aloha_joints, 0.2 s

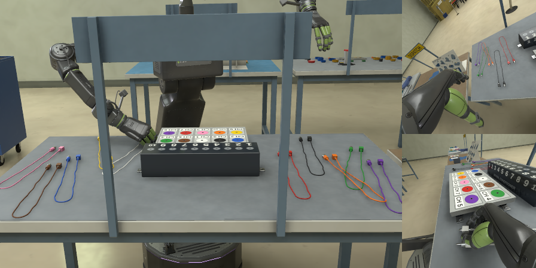R joints 29 85 -70 111 -39 36 135, 278 -253 13, -39 52 -76, 81 59 -1, 11, tips 16 28 124, 16 65 125, 6 43 75, -10 40 66, -21 39 60. L joints 101 83 -65 115 87 -90 31, 406 382 346, 0 0 -100, -100 0 0, 96, tips 15 12 123, 21 -106 124, 4 -106 125, -13 -107 122, -28 -104 102. Torso joints 457. Base. Camera 1785 -620 530, -89 34 -31, 36 93 -2
[1.759, 1.451, -1.133, 2.008, 1.517, -1.579, 0.546, 1.00, 0.015, 0.012, 0.123, 0.021, -0.106, 0.124, 0.004, -0.106, 0.125, -0.013, -0.107, 0.122, -0.028, -0.104, 0.102, 0.505, 1.486, -1.215, 1.938, -0.680, 0.633, 2.350, 0.11, 0.016, 0.028, 0.124, 0.016, 0.065, 0.125, 0.006, 0.043, 0.075, -0.010, 0.040, 0.066, -0.021, 0.039, 0.060, 0.457, 0.000, 0.000, 0.000]

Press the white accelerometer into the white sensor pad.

[1.759, 1.451, -1.133, 2.007, 1.516, -1.580, 0.546, 1.00, 0.015, 0.012, 0.123, 0.021, -0.106, 0.124, 0.004, -0.106, 0.125, -0.013, -0.107, 0.122, -0.028, -0.104, 0.102, 0.501, 1.483, -1.218, 1.935, -0.679, 0.630, 2.342, 0.11, 0.015, 0.028, 0.124, 0.015, 0.065, 0.125, 0.006, 0.043, 0.074, -0.010, 0.040, 0.066, -0.021, 0.039, 0.060, 0.457, 0.000, 0.000, 0.000]
